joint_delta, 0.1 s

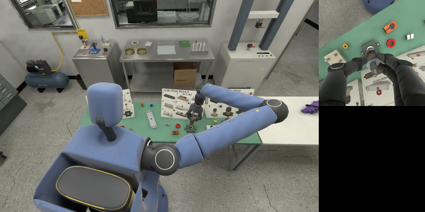R joints 116 58 -126 121 -69 7 80, 633 -358 956, 0 7 -100, 35 93 6, 22, tips 0 -24 176, 15 19 177, -15 22 178. Torso joints 720. Base. Camera -201 -302 2012, 64 19 -74, 25 -97 -3

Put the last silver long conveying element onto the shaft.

R494501497499507491499485t500503499i500498500m500496499 B500500500
